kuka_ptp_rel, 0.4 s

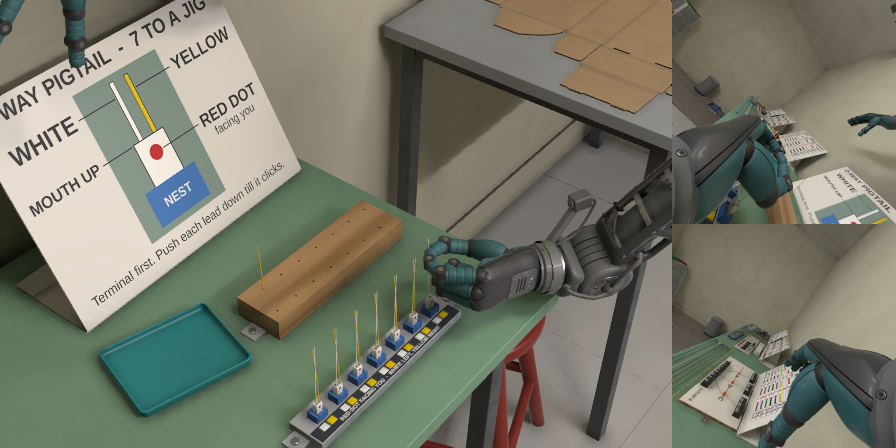R joints 8 7 -26 129 -8 -75 19, 517 -79 404, 40 7 -91, 90 16 41, 96, tips 15 -12 123, 21 106 124, 4 106 125, -13 107 122. L joints -35 29 -38 77 25 68 69, 179 145 111, 51 -86 5, -85 -51 -14, 0, tips 17 -40 106, 19 -50 108, 7 -46 63, -10 -43 56. Torso joints 544. Base. Camera 830 818 941, -47 -61 -64, -79 62 -1

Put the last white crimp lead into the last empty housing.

L: GRIP(7.4)
L: SET_thumb({thumb_x -0.1, thumb_y 7.0, thumb_z 0.0})
L: SET_index({index_x -2.0, index_y -12.9, index_z 0.1})
L: SET_middle({middle_x 0.0, middle_y 2.0, middle_z 7.1})
L: SET_ring({ring_x 0.0, ring_y 2.1, ring_z 6.0})
